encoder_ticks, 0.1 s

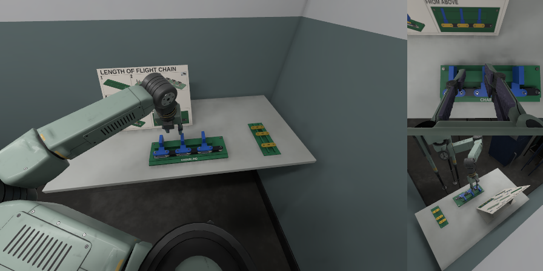R joints -75 101 75 124 92 81 -53, 699 80 115, 40 1 -92, 4 -100 1, 39. Torso joints 618. Base. Camera 237 -7 530, 70 -6 -71, -8 -100 0
1190,3194,2904,3456,3090,2974,1440,39,618,0,0,2048

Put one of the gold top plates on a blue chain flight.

1280,3216,2918,3449,3098,2976,1354,45,618,0,0,2048
